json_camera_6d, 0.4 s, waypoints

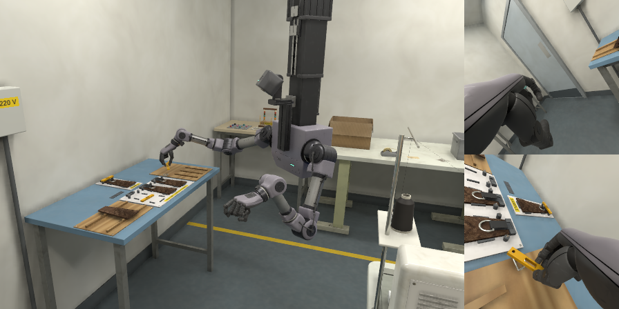R -425 63 2312, -1 96 28, -96 7 -27, 11, tips 15 32 125, 21 58 126, 5 58 125, -12 41 57, -27 39 53. L 4 260 1407, -43 90 4, 78 35 52, 23, tips 15 -20 108, 23 -72 109, 5 -44 74, -11 -40 66, -27 -37 60. Base. Camera 773, 1 -96 -28
{"right": {"position": [-0.425, 0.063, 2.312], "rotation": [0.282, 0.276, -0.919, -0.959, 0.067, -0.274], "gripper": 0.011, "thumb": [0.015, 0.032, 0.125], "index": [0.021, 0.058, 0.126], "middle": [0.005, 0.058, 0.125], "ring": [-0.012, 0.041, 0.057], "little": [-0.027, 0.039, 0.053]}, "left": {"position": [0.004, 0.260, 1.407], "rotation": [-0.459, -0.253, 0.852, 0.779, 0.347, 0.523], "gripper": 0.023, "thumb": [0.015, -0.020, 0.108], "index": [0.023, -0.072, 0.109], "middle": [0.005, -0.044, 0.074], "ring": [-0.011, -0.040, 0.066], "little": [-0.027, -0.037, 0.060]}, "base": [0.000, 0.000, 0.000]}

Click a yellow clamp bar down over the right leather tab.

{"right": {"position": [-0.437, 0.083, 2.254], "rotation": [-0.026, 0.275, -0.961, -1.000, -0.019, 0.022], "gripper": 0.000, "thumb": [0.018, 0.054, 0.118], "index": [0.020, 0.045, 0.121], "middle": [0.005, 0.049, 0.120], "ring": [-0.012, 0.043, 0.056], "little": [-0.027, 0.039, 0.052]}, "left": {"position": [0.004, 0.260, 1.407], "rotation": [-0.458, -0.254, 0.852, 0.778, 0.348, 0.523], "gripper": 0.023, "thumb": [0.015, -0.020, 0.108], "index": [0.023, -0.072, 0.109], "middle": [0.005, -0.044, 0.074], "ring": [-0.012, -0.040, 0.066], "little": [-0.027, -0.037, 0.060]}, "base": [0.000, 0.000, 0.000]}
